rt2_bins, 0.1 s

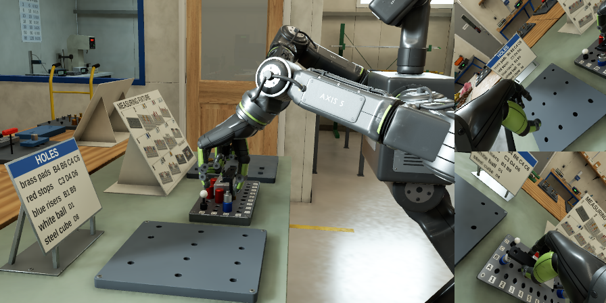R 451 89 95, 1 0 -100, 100 0 1, 10, tips 16 28 124, 15 61 126, 7 45 63, -10 43 56, -22 41 51. L 423 386 156, 0 0 -100, -99 17 0, 28, tips 15 -17 124, 15 -77 125, 6 -43 75, -10 -40 66, -22 -39 60. Base. Camera 296 1172 399, 14 -96 -22, -99 -15 2

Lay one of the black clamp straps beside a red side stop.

0 128 127 126 128 128 128 255 128 128 128 128 128 128 128 128 128 128 128 128 128 128 128 128 128 128 128 128 128 180 128 128 128 128 128 128 128 128 128 128 128 128 128 128 128 128 128 128
